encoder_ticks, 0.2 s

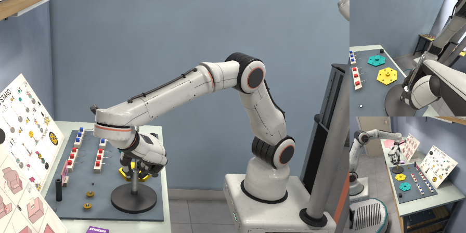R joints -30 30 78 -75 143 127, 533 143 109, 17 -29 -94, -84 -54 2, 14, tips 21 48 176, 34 82 179, 8 85 178, -14 61 79, -31 59 72. Torso joints 334. Base. Camera 543 1111 721, -11 -91 -40, -99 8 9
1708,2384,2934,1198,3676,3490,14,21,48,176,34,82,179,8,85,178,-14,61,79,-31,59,72,334,0,0,2048

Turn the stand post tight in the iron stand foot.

1688,2353,2983,1212,3603,3485,17,21,47,176,34,84,179,8,87,178,-14,61,79,-31,59,73,334,0,0,2048
